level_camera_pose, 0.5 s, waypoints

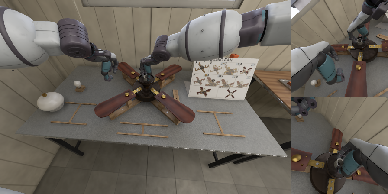R 5 424 560, -1 100 0, -44 0 90, 27, tips 18 35 152, 33 81 153, 9 83 154. L -177 345 458, 0 100 0, -19 0 -98, 16, tips 24 -32 133, 26 -83 135, 9 -54 93. Base. Camera 620, 0 75 67, 100 0 0
R501606390499600500456500590027t500500500i500500500m500500500 L456586365500600500481500402016t500500500i500500500m500500500 B500500500

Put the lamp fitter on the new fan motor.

R500606390499600500538501592011t508528491i499489496m500487495 L455586365500600500481500402016i500501500
